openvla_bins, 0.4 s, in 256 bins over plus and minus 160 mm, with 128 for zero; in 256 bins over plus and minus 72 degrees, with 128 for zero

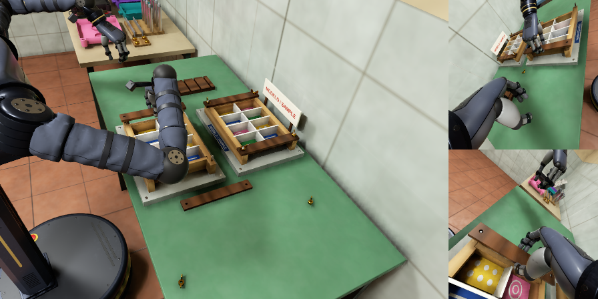R -258 -147 1153, -10 72 69, -43 -65 62, 31, tips 15 21 124, 24 68 126, 6 68 125, -10 42 56, -22 42 51. L -429 -361 1251, -9 72 69, -95 -28 17, 30, tips 15 -24 124, 24 -70 125, 6 -69 125, -10 -40 66, -22 -39 60. Base. Camera 801, 9 -73 -68

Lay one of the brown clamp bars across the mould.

127 133 133 128 128 128 45 128 128 128 128 128 128 128 128 128 128 128 128 128 128 128 128 128 128 128 128 128 80 128 128 128 128 128 128 128 128 128 128 128 128 128 128 128 128 128 128
